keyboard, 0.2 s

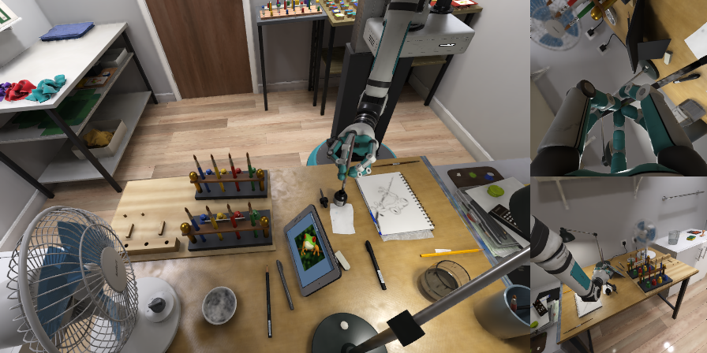R 172 483 413, -45 21 -87, 89 -1 -46, 6, tips 0 -8 132, 16 -7 147, 6 11 134, -7 11 134, -18 -8 147. Base. Camera 668, -5 76 65, 100 7 0

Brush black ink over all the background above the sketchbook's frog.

> d1 f1 x6 index 0 2 -2 little 2 3 -4
